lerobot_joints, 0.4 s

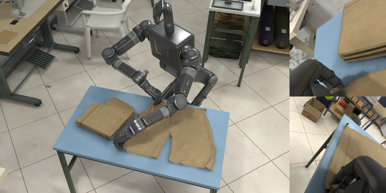R joints 81 11 -91 105 89 -54 -31, 297 136 20, -3 6 -100, -48 88 7, 0, tips 13 47 121, 23 56 125, 2 58 125, -13 52 122, -28 53 110. L joints 74 27 -38 44 71 -69 -45, 703 274 27, 0 0 -100, -71 71 0, 0, tips 18 -45 122, 22 -58 126, 5 -54 124, -12 -49 122, -28 -51 109. Torso joints 172. Base. Camera 1363 1259 1565, -47 -54 -70, -75 66 -1
{"right_j1.pos": 80.5, "right_j2.pos": 10.9, "right_j3.pos": -90.8, "right_j4.pos": 105.2, "right_j5.pos": 89.4, "right_j6.pos": -53.7, "right_j7.pos": -30.6, "right_grip.pos": 0, "right_thumb_x.pos": 12.8, "right_thumb_y.pos": 47.3, "right_thumb_z.pos": 121.0, "right_index_x.pos": 23.0, "right_index_y.pos": 56.4, "right_index_z.pos": 125.4, "right_middle_x.pos": 2.2, "right_middle_y.pos": 58.0, "right_middle_z.pos": 125.3, "right_ring_x.pos": -12.7, "right_ring_y.pos": 52.0, "right_ring_z.pos": 122.1, "right_little_x.pos": -27.8, "right_little_y.pos": 53.2, "right_little_z.pos": 109.7, "left_j1.pos": 73.8, "left_j2.pos": 26.9, "left_j3.pos": -38.0, "left_j4.pos": 44.0, "left_j5.pos": 71.1, "left_j6.pos": -69.3, "left_j7.pos": -45.2, "left_grip.pos": 0, "left_thumb_x.pos": 17.6, "left_thumb_y.pos": -45.1, "left_thumb_z.pos": 122.0, "left_index_x.pos": 21.6, "left_index_y.pos": -58.4, "left_index_z.pos": 126.3, "left_middle_x.pos": 4.9, "left_middle_y.pos": -54.0, "left_middle_z.pos": 124.4, "left_ring_x.pos": -12.2, "left_ring_y.pos": -49.4, "left_ring_z.pos": 122.1, "left_little_x.pos": -27.6, "left_little_y.pos": -51.4, "left_little_z.pos": 109.5, "t1.pos": 172.0, "forward.pos": 0.0, "left.pos": 0.0, "turn_left.pos": 0.0}

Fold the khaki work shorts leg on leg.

{"right_j1.pos": 81.7, "right_j2.pos": 10.4, "right_j3.pos": -89.7, "right_j4.pos": 105.9, "right_j5.pos": 90.0, "right_j6.pos": -54.6, "right_j7.pos": -29.1, "right_grip.pos": 0, "right_thumb_x.pos": 20.9, "right_thumb_y.pos": 80.1, "right_thumb_z.pos": 99.8, "right_index_x.pos": 19.0, "right_index_y.pos": 32.4, "right_index_z.pos": 113.4, "right_middle_x.pos": 4.3, "right_middle_y.pos": 44.5, "right_middle_z.pos": 119.1, "right_ring_x.pos": -12.6, "right_ring_y.pos": 51.8, "right_ring_z.pos": 121.8, "right_little_x.pos": -27.7, "right_little_y.pos": 53.1, "right_little_z.pos": 109.7, "left_j1.pos": 74.8, "left_j2.pos": 30.1, "left_j3.pos": -37.1, "left_j4.pos": 49.4, "left_j5.pos": 71.4, "left_j6.pos": -73.5, "left_j7.pos": -42.0, "left_grip.pos": 0, "left_thumb_x.pos": 21.3, "left_thumb_y.pos": -79.3, "left_thumb_z.pos": 99.6, "left_index_x.pos": 19.1, "left_index_y.pos": -30.5, "left_index_z.pos": 113.0, "left_middle_x.pos": 5.0, "left_middle_y.pos": -43.5, "left_middle_z.pos": 118.9, "left_ring_x.pos": -12.2, "left_ring_y.pos": -49.4, "left_ring_z.pos": 122.1, "left_little_x.pos": -27.3, "left_little_y.pos": -52.1, "left_little_z.pos": 109.5, "t1.pos": 172.1, "forward.pos": 0.1, "left.pos": 0.0, "turn_left.pos": 0.0}
